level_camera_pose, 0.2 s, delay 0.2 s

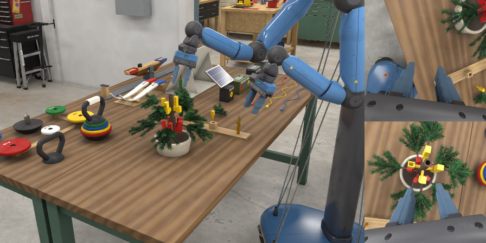R -18 475 1555, -28 90 -32, -95 -23 19, 40. L 264 540 1416, -37 93 6, -50 -25 83, 40. Base. Camera 763, 0 39 92, 100 1 0
R495619639472590468405477519040 L566635604463593506450475583040 B500500500

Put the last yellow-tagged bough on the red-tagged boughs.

R507618657464590476417457463040
